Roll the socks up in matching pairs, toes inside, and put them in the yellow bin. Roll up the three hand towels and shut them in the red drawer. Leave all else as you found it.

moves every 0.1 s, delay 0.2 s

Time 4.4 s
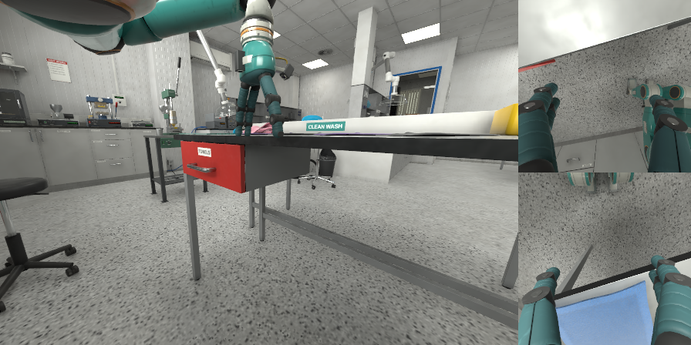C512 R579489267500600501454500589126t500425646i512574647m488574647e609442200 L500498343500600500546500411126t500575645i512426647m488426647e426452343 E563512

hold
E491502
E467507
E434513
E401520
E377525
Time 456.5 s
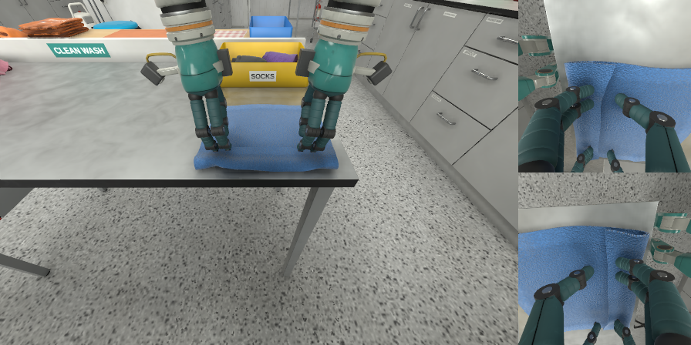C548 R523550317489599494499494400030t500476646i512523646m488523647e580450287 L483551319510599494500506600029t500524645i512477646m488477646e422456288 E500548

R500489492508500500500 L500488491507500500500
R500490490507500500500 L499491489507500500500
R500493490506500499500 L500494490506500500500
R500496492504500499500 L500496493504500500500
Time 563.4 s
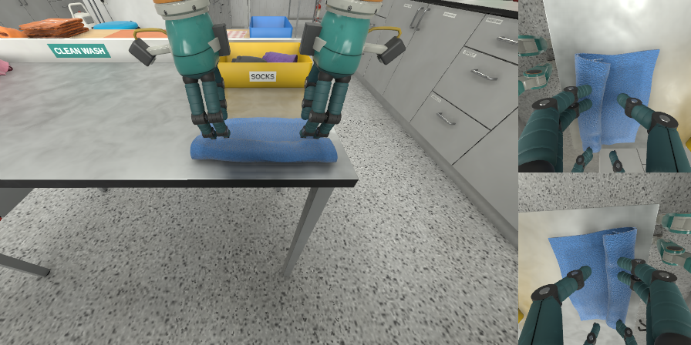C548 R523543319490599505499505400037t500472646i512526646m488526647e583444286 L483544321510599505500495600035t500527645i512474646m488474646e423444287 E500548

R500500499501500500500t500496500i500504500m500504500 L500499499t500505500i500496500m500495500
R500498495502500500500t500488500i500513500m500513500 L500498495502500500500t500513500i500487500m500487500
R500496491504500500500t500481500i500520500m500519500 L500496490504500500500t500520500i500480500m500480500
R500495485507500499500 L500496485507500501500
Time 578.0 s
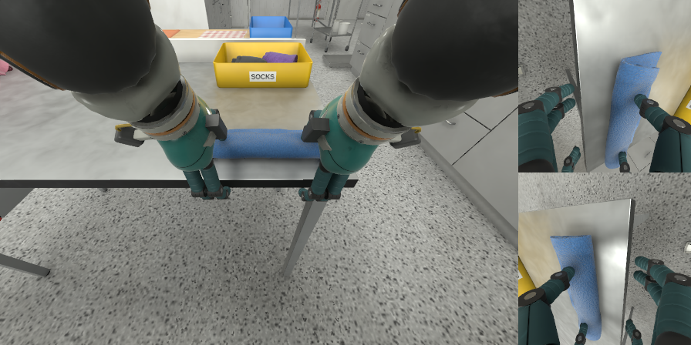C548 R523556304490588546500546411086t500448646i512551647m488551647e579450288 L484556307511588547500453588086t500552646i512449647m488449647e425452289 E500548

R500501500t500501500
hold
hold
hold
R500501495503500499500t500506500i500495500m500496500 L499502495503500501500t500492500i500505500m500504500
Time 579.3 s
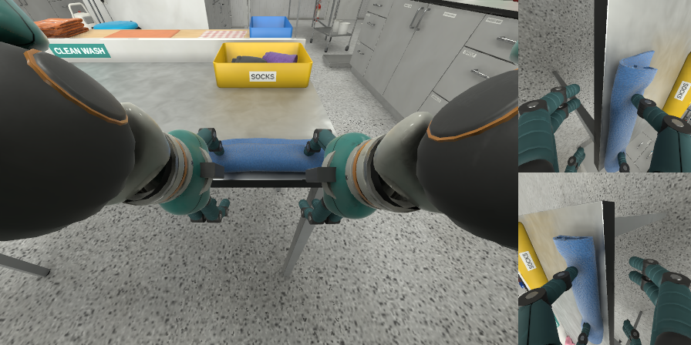C548 R523558296490578562500562422073t500453645i512542647m488543647e576461289 L483558299510578562500438578074t500548645i512458647m488457647e428462290 E500548

R500500493505500500500t500505500i500495500m500495500 L500500493505500500500i500505500m500505500
R499499495505501500500t500505500i500495500m500495500 L500500495505500500500i500505500m500505500
R499499497504501500500t500505500i500495500m500495500 L501499496504500500500i500505500m500505500
R500499499504500500500t500505500i500495500m500495500 L500499498504500500500i500505500m500505500
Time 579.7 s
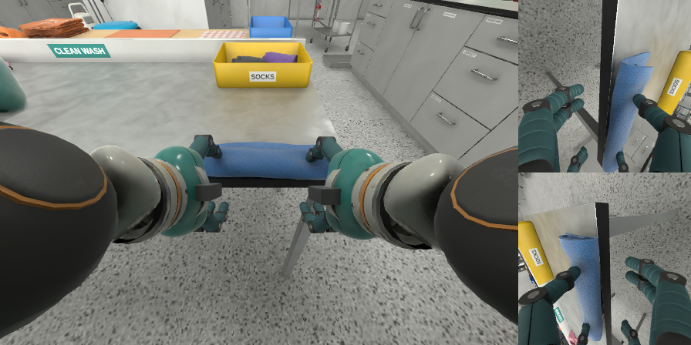C548 R523558294490573568500568427063t500457645i512537647m488538647e574466289 L483558296510573568500432573070t500550645i512463647m488463647e430467290 E500548

R501499499504500500500t500505500i500495500m500495500 L500499499503500500500i500505500m500505500
R500499499503500500500t500505500i500495500m500495500 L500499500503500500500i500505500m500505500
R500499501503500500500t500505500i500495500m500495500 L500499501503500500500i500505500m500505500
R500499502503500500500t500505500i500495500m500494500 L500499502503500500500i500505500m500505500
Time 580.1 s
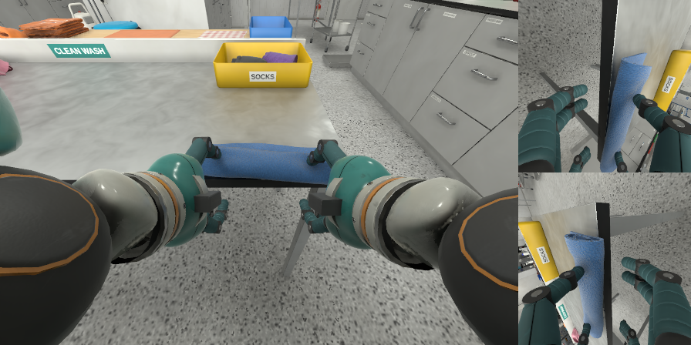C548 R523557293490569572500572431052t500462645i512531647m488532647e572469289 L483557295511569571500428570065t500550645i512469647m488468647e431470290 E500548

R500498502503500500500t500505500i500495500m500494500 L500498502503500500500i500506500m500506500e505500501
R500498501502500500500t500505500i500495500m500494500 L500498502503500500500i500506500m500506500
R500498501502500500500t500505500i500495500m500494500 L500498502502500500500i500506500m500506500
R500498502t500505500i500495500m500494500 L500498501502500500500i500506500m500506500
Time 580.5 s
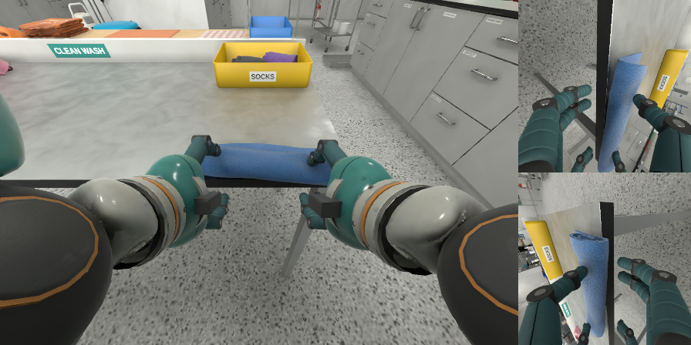C548 R523556294490566575500575434041t500468646i512525647m488526647e571471289 L483556296511566575500425566059t500550645i512475647m488474647e433471290 E500548

R500498502501500500500t500505500i500495500m500494500 L500498501i500506500m500506500
Rt500505500i500495500m500494500 L500499501i500506500m500506500
R500498501t500505500i500495500m500494500 L500498501i500506500m500506500
R500498501t500505500i500495500m500494500 L500498501i500506500m500506500
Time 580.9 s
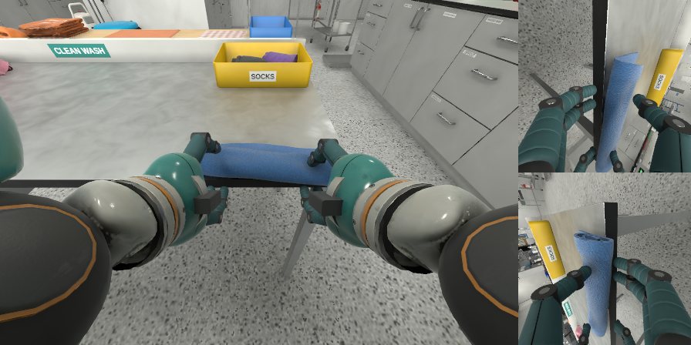C548 R523555295490564576500576435031t500472646i512521647m488520647e571471289 L483555296511564576500423564053t500550645i512481647m488480647e434471290 E500548

R500498500t500506500i500495500m500494500 L500498501i500506500m500506500
R500498500t500506500i500495500m500494500 L500498500i500506500m500506500
Rt500506500i500494500m500494500 L500498500i500506500m500506500
R500499500t500506499i500494499m500493499 Li500506500m500506500
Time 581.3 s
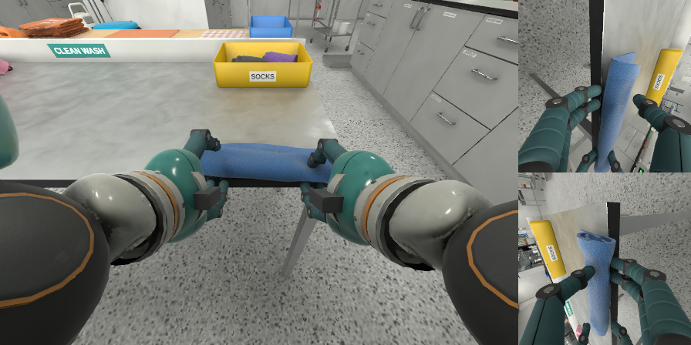C548 R523554295490564576500576435018t500478646i512515647m488513647e571470289 L484554297511564576500423564045t500550645i512488647m488488647e433470290 E500548

R500499500t500507500i500494500m500493499 Li500506499m500506499
Ri500494500m500492499 Lt500493500i500503498m500503498
Rt500507499i500494500m500493499 L500499500t500495500i500504500m500504500
Rt500502499i500493499m500492499 Lt500494500i500504500m500504500
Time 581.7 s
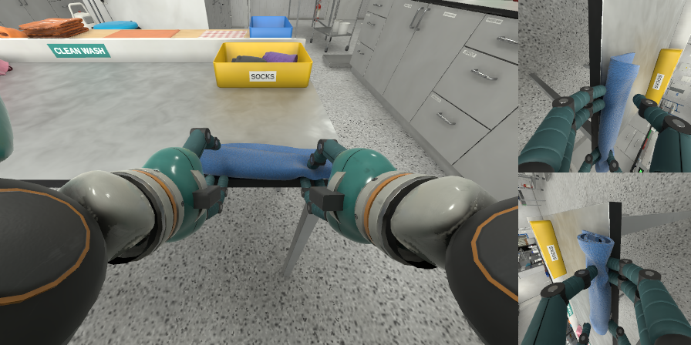C548 R523554295490564576500576435010t500482646i512510647m488509647e571469289 L484554297511564576500424564039t500550645i512494647m488493647e433469290 E500548

Ri500492498 Lt500495500
Rt500507498i500496498m500495498 Lt500495500i500503500m500504500
Rt500512496i500495497m500493496 Lt500495500i500502500
Rt500515495i500493496m500492495 Lt500495500
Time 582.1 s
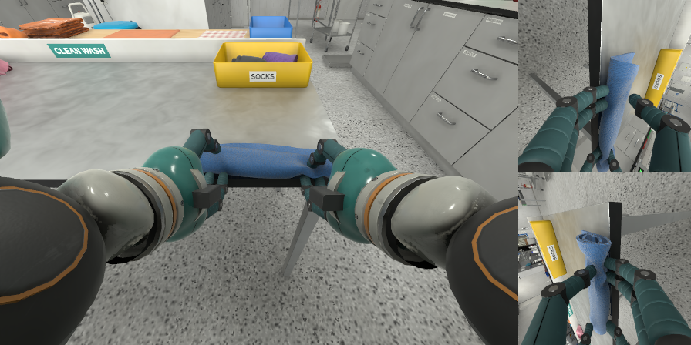C548 R523554295490564576500576435008t500480647i512506648m488505649e571469289 L484554297511564576500423564028t500543645i512498646m488498646e433469290 E500548

Lt500495500
Lt500495500
Lt500495500
Lt500495500
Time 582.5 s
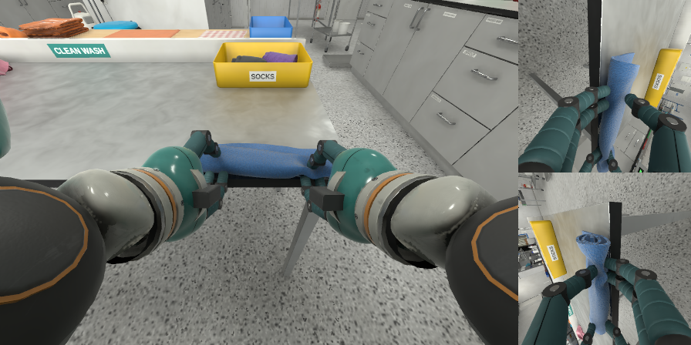C548 R523554295490564576500576435006t500483647i512506647m488506648e571469289 L484554297511564576500423564020t500537645i512500647m488500647e433469290 E500548

Lt500495500
Lt500495500
Lt500495500
Lt500495500
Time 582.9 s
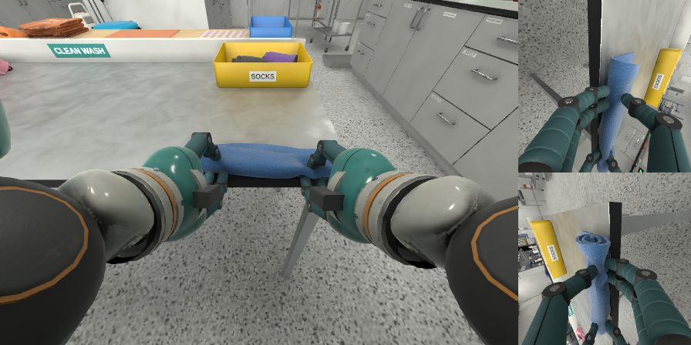C548 R523554295490564576500576435006t500483647i512506647m488506648e571469289 L484554297511564576500423564015t500532646i512500647m488500647e433469290 E500548

Lt500495500
Lt500495500
Lt500495500
Lt500495500
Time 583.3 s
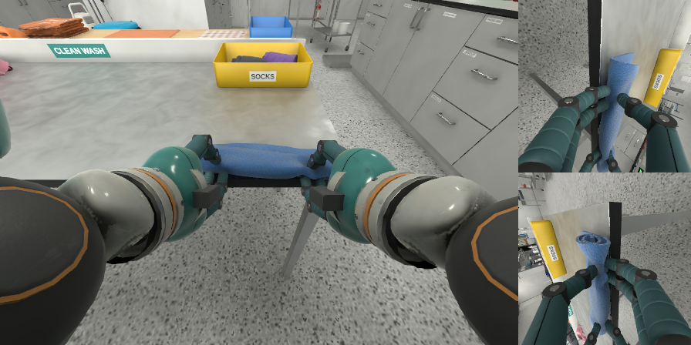C548 R523554295490564576500576435006t500483647i512506647m488506648e571469289 L484554297511564576500423564009t500526646i512500647m488500647e433469290 E500548

Lt500495500
Lt500495500
Lt500494500
Lt500494500
